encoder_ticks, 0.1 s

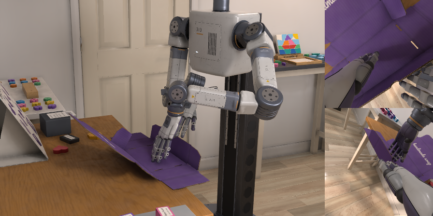R joints 9 1 -63 118 -14 -90 36, 331 108 861, 1 1 -100, 90 43 1, 29, tips 55 104 75, 26 143 97, 4 153 102, -16 143 99, -39 123 85. L joints 41 40 -50 101 57 -93 33, 467 189 870, -54 5 -84, -81 23 54, 31, tips 55 -104 75, 27 -144 96, 6 -156 99, -18 -145 98, -40 -121 88. Torso joints 746. Base. Camera 1541 1381 1493, -62 -73 -28, -77 64 0
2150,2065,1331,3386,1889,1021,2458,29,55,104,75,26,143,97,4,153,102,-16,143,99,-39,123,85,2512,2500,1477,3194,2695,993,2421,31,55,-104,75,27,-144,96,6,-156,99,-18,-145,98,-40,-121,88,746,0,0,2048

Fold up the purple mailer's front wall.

2181,2068,1378,3361,1936,1032,2431,30,55,104,75,26,143,97,4,153,102,-17,146,96,-40,125,83,2521,2482,1466,3148,2715,968,2406,16,56,-104,74,27,-144,96,4,-144,112,-18,-145,98,-40,-123,85,745,0,0,2048
